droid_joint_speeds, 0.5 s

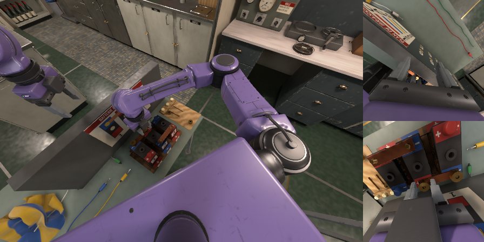R joints 88 20 87 107 -59 -105 -80, 397 14 145, 0 0 -100, -34 94 0, 36. L joints 116 47 81 97 -30 -120 -27, 502 198 324, 0 0 -100, 88 -48 0, 66. Torso joints 819. Base. Head -27 62. Camera 107 -30 666, 42 -22 -88, -46 -89 0

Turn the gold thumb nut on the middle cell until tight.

[-0.21, -0.01, 0.20, 0.00, -0.02, -0.27, -1.49, 0.61, 0.01, 0.00, 0.00, 0.00, 0.01, -0.01, 0.00, 0.30, -0.003, 0.000, 0.000, 0.000, 0.00, 0.00]
